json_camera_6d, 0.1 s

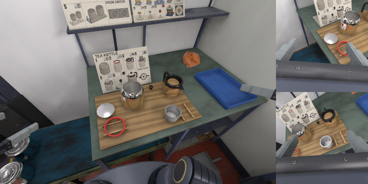R 361 -1 352, -25 -28 93, 94 15 30, 110. L -366 91 356, 18 -31 93, 97 24 -11, 110. Base. Head -10 48. Camera 719, 0 -67 -74
{"right": {"position": [0.361, -0.001, 0.352], "rotation": [0.226, -0.947, -0.227, 0.941, 0.152, 0.301], "gripper": 0.110}, "left": {"position": [-0.366, 0.091, 0.356], "rotation": [0.186, -0.920, -0.345, 0.965, 0.236, -0.110], "gripper": 0.110}, "base": [0.000, 0.000, 0.000], "head": [-0.181, 0.833]}

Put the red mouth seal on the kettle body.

{"right": {"position": [0.361, -0.001, 0.352], "rotation": [0.226, -0.947, -0.227, 0.941, 0.152, 0.301], "gripper": 0.110}, "left": {"position": [-0.371, 0.070, 0.391], "rotation": [0.169, -0.920, -0.354, 0.968, 0.223, -0.116], "gripper": 0.110}, "base": [0.000, 0.000, -0.001], "head": [-0.182, 0.832]}
